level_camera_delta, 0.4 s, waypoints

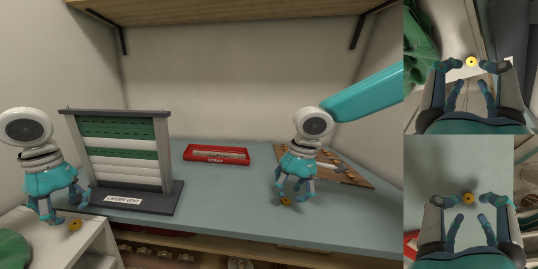R 263 302 317, 0 100 1, -94 0 -34, 44, tips 0 -29 123, 29 0 123, 0 29 123, -29 0 123. L -334 290 244, 0 100 0, -33 0 94, 44, tips 0 29 123, 28 0 123, 0 -28 123, -28 0 123. Base. Head -12 21. Camera 361, 0 36 93, 100 0 0

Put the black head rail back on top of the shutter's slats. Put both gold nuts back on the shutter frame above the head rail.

R502528504500497500501t500499500i500500500m500500500r500500500 L501540501501494500501t500500501i500500500m500500500r500500500 B500500500
